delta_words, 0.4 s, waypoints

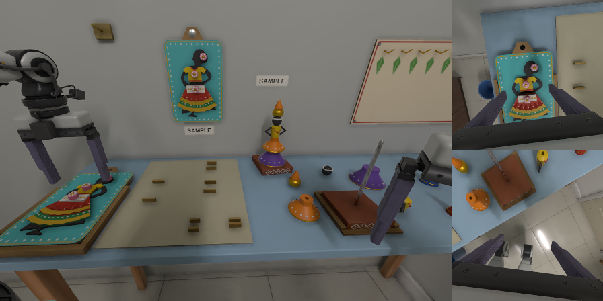R 294 239 152, 0 100 0, 81 0 -59, 128. L -382 264 386, 1 100 0, 100 -1 10, 115. Base. Head 36 26. Camera 334, 0 44 90, 100 0 0

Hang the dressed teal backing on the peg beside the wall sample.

R right 0 L down 10 away 1 tipaway 0 open 1 B500500500
